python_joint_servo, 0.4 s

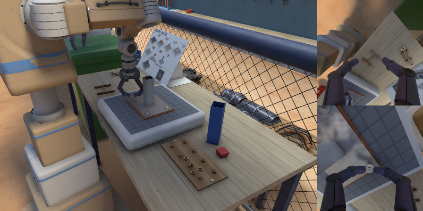R joints 91 5 -116 95 -64 -2 44, 348 -104 91, 1 0 -100, -70 71 -1, 16, tips 0 -18 131, 0 15 131. L joints 114 53 -104 134 -84 14 23, 293 312 251, 0 -1 -100, 84 55 0, 57, tips 0 37 146, 0 -36 146. Torso joints 563. Base. Camera -156 -947 599, 54 68 -50, 78 -62 -1
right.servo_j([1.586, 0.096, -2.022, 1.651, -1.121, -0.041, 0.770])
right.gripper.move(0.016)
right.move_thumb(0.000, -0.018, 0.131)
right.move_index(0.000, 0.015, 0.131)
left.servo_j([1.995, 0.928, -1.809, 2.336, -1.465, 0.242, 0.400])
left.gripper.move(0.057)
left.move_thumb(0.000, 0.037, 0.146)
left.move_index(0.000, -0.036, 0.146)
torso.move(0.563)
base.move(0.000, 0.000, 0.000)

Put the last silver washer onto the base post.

right.servo_j([1.576, 0.095, -2.028, 1.642, -1.114, -0.047, 0.763])
right.gripper.move(0.001)
right.move_thumb(0.000, -0.014, 0.129)
right.move_index(0.000, 0.009, 0.128)
left.move_index(0.000, -0.037, 0.146)
